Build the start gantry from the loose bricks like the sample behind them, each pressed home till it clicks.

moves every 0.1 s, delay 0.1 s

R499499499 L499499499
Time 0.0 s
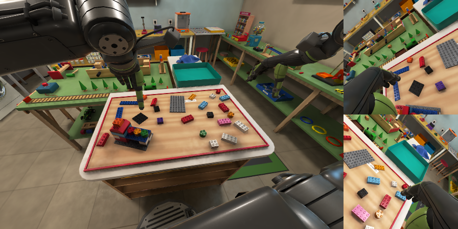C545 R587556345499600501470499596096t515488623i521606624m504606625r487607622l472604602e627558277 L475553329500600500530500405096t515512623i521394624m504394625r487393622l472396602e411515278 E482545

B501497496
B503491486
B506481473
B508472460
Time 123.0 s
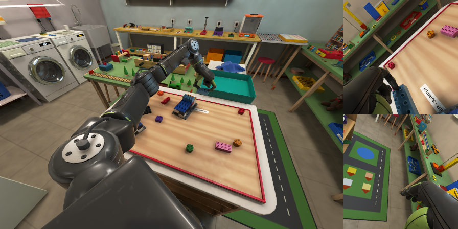C545 R643556207500600501571499570096t515488623i521606624m504606625r487607622l472604602e601559140 L544588389500600500413500548030t516484608i516422609m506455563r490457556l478458551e476557351 E544545

L474514516501506500500
L486518508501504501500
L495517503
L498512501
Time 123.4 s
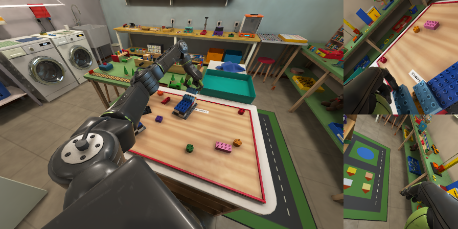C545 R643556207500600501571499570096t515488623i521606624m504606625r487607622l472604602e601559140 L533594396500600500417500556030t516484608i516422609m506455563r490457556l478458550e477557351 E544545

L499506500
L499502499
hold
hold
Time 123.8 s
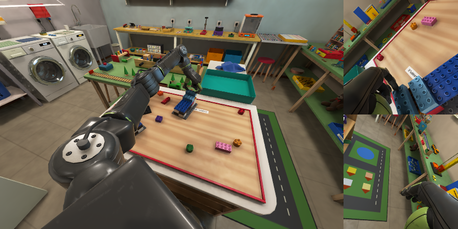C545 R643556207500600501571499570096t515488623i521606624m504606625r487607622l472604602e601559140 L533598396500600500417499556030t516484608i516422609m506455563r490457556l478458550e477558351 E544545

hold
hold
L499502496500501500500
L498504494500502500500e493501502
L498504496
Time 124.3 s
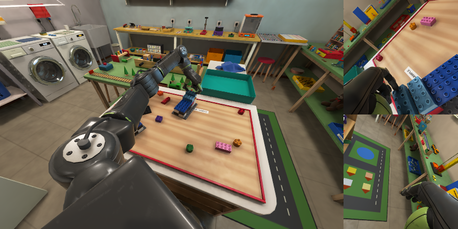C545 R643556207500600501571499570096t515488623i521606624m504606625r487607622l472604602e601559140 L533599395499600500418499557030t516484608i516422609m506455563r490457556l478458550e476559351 E544545

L499502498500501500500
L499504499
L499506500
L499505500
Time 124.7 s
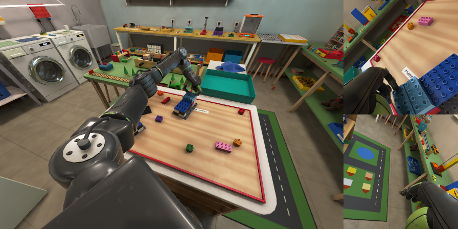C545 R643556207500600501571499570096t515488623i521606624m504606625r487607622l472604602e601559140 L532600395499600500419499558030t516484608i516422608m506455563r490457556l478458550e475559351 E544545

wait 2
L499502500t500494499i500505499
L499501500t500498500i500502500
L499503500t500501501i500499500
L498507500t499502503i499498502
L497513500499499500500
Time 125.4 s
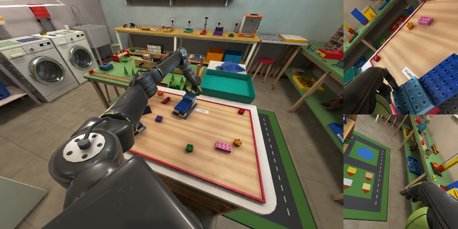C545 R643556208500600501571499570096t515488623i521606624m504606625r487607622l472604602e601559140 L532600395500600500419499558031t516484608i516422608m506455563r490457556l478458550e475560351 E544545

L497518500498499501500
L497519500499500503500t500503503
L497520500501501505500t501503504i500498501
L497521500t501503505i500497502
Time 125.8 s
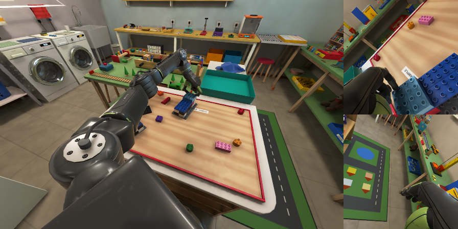C545 R643556208500600501571499570096t515488623i521606624m504606625r487607622l472604602e601559141 L533601396499600501418499557031t515485608i516422608m506455563r490457556l478458550e475560352 E544545

L496521501498500502500t501503505i499496503
Lt501504506
Li499496504
Lt501505506i499495504
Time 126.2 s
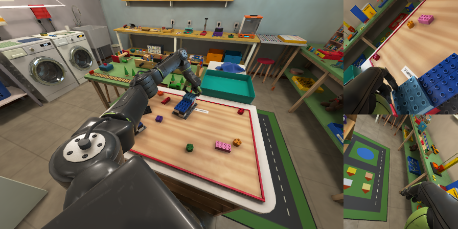C545 R643556208501600501571499570096t515488623i521606624m504606625r487607622l472604602e601559142 L532601396498600501418498557031t514484608i516422608m506455563r490457556l478458550e476560352 E544545

hold
L497520501498501501500t502506505i499494504
L498510501498501500500
L499499501499501499500t502507505
L499491501i499494502
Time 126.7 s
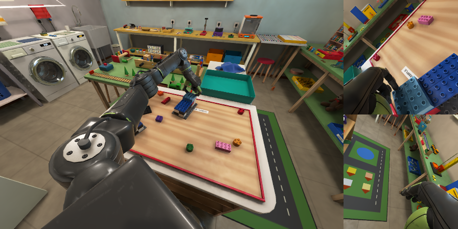C545 R643556208500600501571499570096t515488623i521606624m504606625r487607622l472604602e601559141 L532600396499600501418498557031t514484610i515421610m506455563r490457556l478458550e476560352 E544545

L496484500499499500500i500500499
L484475496499493499500t500499497i500502499m500501503r500502502l500501502
L468471492500486499500t499497496i500503499m500501506r500501504l500501503
L450480488500481500500t499497496r500503505l501502506
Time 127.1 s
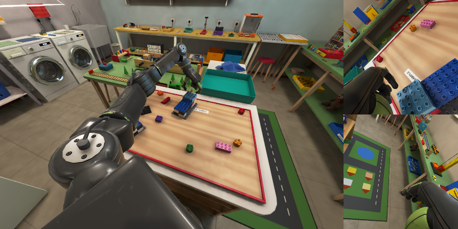C545 R643556207500600501571499570096t515488623i521606624m504606625r487607622l472604602e600559140 L530594394499600500416499554039t516490613i515417611m506455563r490457556l478459551e470558351 E544545

L441493485500478500500m500500506r500501506l500500504e418502485
L438503484500476499500m500500505l500500502e415497474
L438507484499476499500i500501500m500501505r500500504l500500502e421488466
L439510484499477500500r500500502
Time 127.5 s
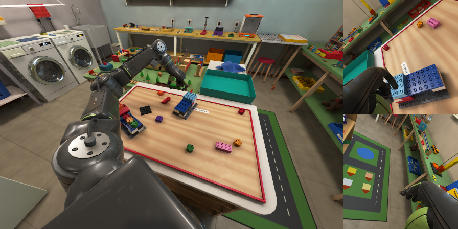C545 R643556207500600501571499570096t515488623i521606624m504606625r487607622l472604602e601559140 L507590389499600501403499525035t515487610i515419611m506456571r490460563l478460556e436559345 E544545

L440512485500477500500r500500502
L443513486500478500500l500500502
L447515487500479500500r500500501
L455516489500482500500l501500501e473474462
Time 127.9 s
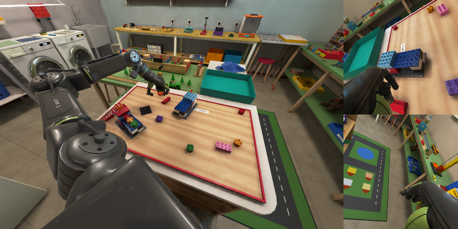C545 R643556208500600501571499570096t515488623i521606624m504606625r487607622l472604602e601559140 L481595383499600500400499491034t515487610i515420611m506457574r490460565l478460558e409547327 E544545

L463516491500485500500
L474517494500489500500l501501501
L483517497500493500500
L492514499500497500500
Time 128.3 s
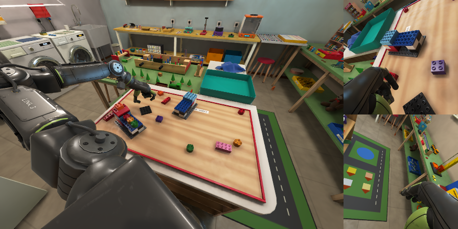C545 R643556208501600501571499570096t515488623i521606624m504606625r487607622l472604602e601559141 L465602379500600501405500468034t515487610i515420611m506457574r490460566l479461559e400538314 E544545

L498509500500499500500
L501504501
hold
hold
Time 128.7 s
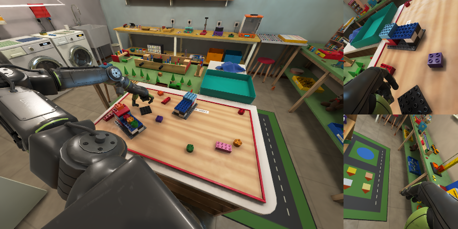C545 R643556208501600501571499570096t515488623i521606624m504606625r487607622l472604602e601559140 L462607378500600500406500465034t515487610i515420611m506457574r490460566l479461560e400538313 E544545

hold
hold
hold
L502500500
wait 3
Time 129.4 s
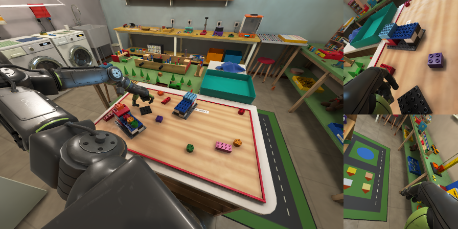C545 R643556208501600501571499570096t515488623i521606624m504606625r487607622l472604602e601559140 L463607378500600500406500465034t515487610i515420611m506457574r490460566l479461560e400538313 E544545

hold
Le503490501
Le506483503
Le507481503
Le507482503
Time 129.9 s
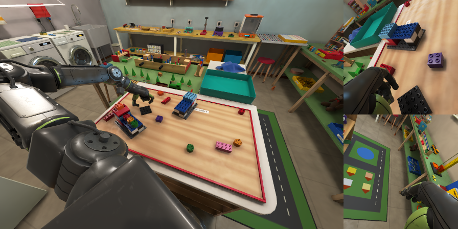C545 R643556208501600501571499570096t515488623i521606624m504606625r487607622l472604602e601559140 L463607378500600501406500465034t515487610i515420611m506457574r490460566l479461560e401534314 E544545

Le508483503
L500500500e508484503
Le509484504
Le510483504
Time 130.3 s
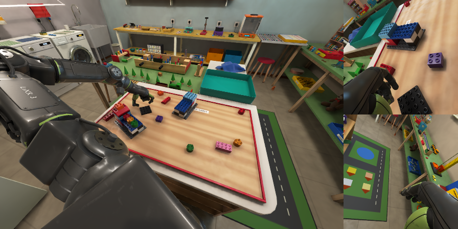C545 R643556208501600501571499570096t515488623i521606624m504606625r487607622l472604602e601559140 L463607378499600501406500465034t515487610i515420611m506457574r490460566l479461560e405527315 E544545

Le511484504
Le509487503
hold
hold
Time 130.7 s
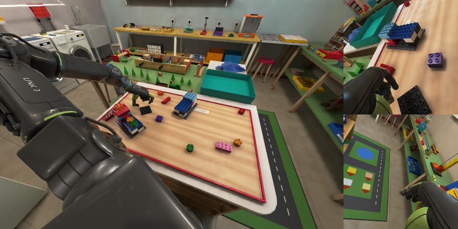C545 R643556208500600501571499570096t515488623i521606624m504606625r487607622l472604602e601559140 L463607378499600501406500465034t515487610i515420611m506457574r490460566l479461560e409520317 E544545

hold
L500504500500499500500
L501510500
L501516500e496514504
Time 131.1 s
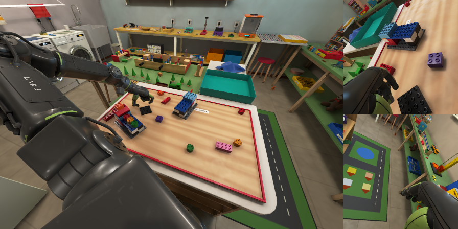C545 R643556208501600501571499570096t515488623i521606624m504606625r487607622l472604602e601559140 L463607379499600501406500465034t515487610i515420611m506457574r490460566l479461560e409520317 E544545

L501519501e495518505
L501517501e496516504
L501512500e497512503
L500506500
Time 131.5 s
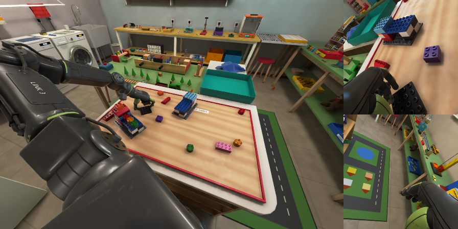C545 R643556208500600501571499570096t515488623i521606624m504606625r487607622l472604602e601559140 L463615379500600501407500464034t515487610i515420611m506457574r490460566l479461560e407526319 E544545

L500502500
hold
Li500499500
Lt501495497i501504497
Lt501494497
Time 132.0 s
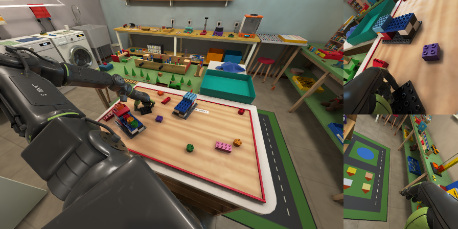C545 R643556208500600501571499570096t515488623i521606624m504606625r487607622l472604602e601559141 L463616379500600501407500464034t515487609i515420610m506457574r490460566l479461560e407528319 E544545

Li501505498
Lt499500500i500501500
Lt500497500i501504500m500500499r500500499l500500499
Lt500494500i501506499m500500497r500500497l500500497
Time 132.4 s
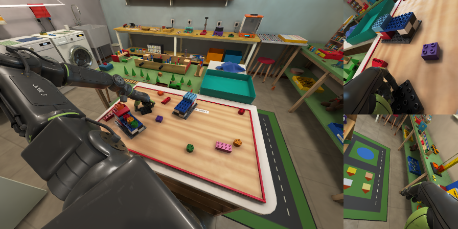C545 R643556208500600501571499570096t515488623i521606624m504606625r487607622l472604602e601559140 L463617379500600501407500464029t516484607i516422608m506457574r490460566l479461560e407528319 E544545

Lt501493499i501507498l501500497
Lm500500497r500500497
L500499500m500500497r500500497l501499497
L501493500499499500500m500500497
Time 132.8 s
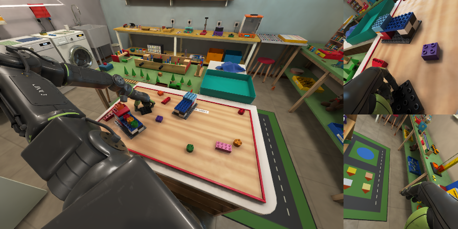C545 R643556208501600501571499570096t515488623i521606624m504606625r487607622l472604602e601559140 L463616379499600501407500464029t516484608i516422608m506457571r490460563l479461557e407528319 E544545

L505485501500498500500m500500497r500500497l500500498e498498496
L518476504500495500500m500500497r500500497l500500498e503492499
L532471507500492500500e513482506
L543472509500488501500m500500497r500499498l500499498
